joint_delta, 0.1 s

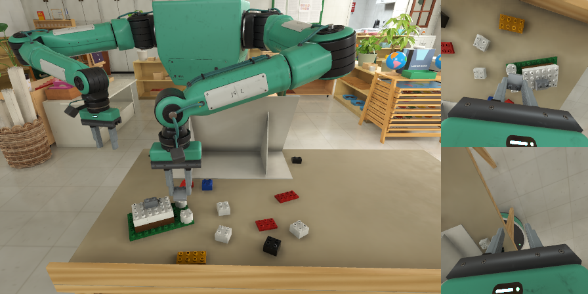R joints 81 53 -99 124 -104 80 70, 451 -220 847, -1 0 -100, 4 -100 0, 46. L joints 86 28 -102 91 86 -76 81, 614 106 839, 0 0 -100, 29 -96 0, 30. Torso joints 611. Base. Camera 1081 336 1211, -86 -23 -45, -25 97 -1

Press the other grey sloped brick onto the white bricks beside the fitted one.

R498500499499497498500500 L496445509439509492583487 T503 B500500500
